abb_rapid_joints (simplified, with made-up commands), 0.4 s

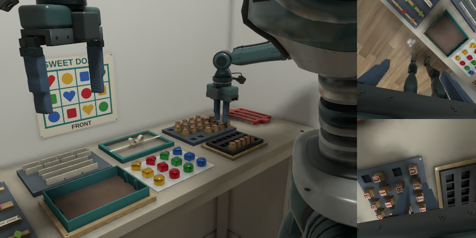R joints -24 59 10 98 59 -79 -60, 298 -506 56, 0 0 -100, -87 49 0, 27. L joints 88 47 -83 120 -89 95 -107, 384 162 296, 0 0 -100, 0 -100 0, 110. Torso joints 508. Base. Camera 91 515 398, 32 -89 -32, -94 -34 -1
T_ROB_R: MoveAbsJ [-23.5,58.8,10.1,97.6,59.1,-79.0,-59.5], v10, fine, tool0;
T_ROB_R: g_MoveTo 26.6;
T_ROB_L: MoveAbsJ [87.5,46.9,-83.2,119.8,-89.0,95.2,-107.2], v10, fine, tool0;
T_ROB_L: g_MoveTo 110.0;
Set_torso [508.2];
Set_base [0.0,0.0,0.0];

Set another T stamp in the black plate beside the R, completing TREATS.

T_ROB_R: MoveAbsJ [-21.9,57.6,7.4,95.4,57.7,-77.3,-60.2], v40, fine, tool0;
Set_base [-0.1,0.0,0.0];
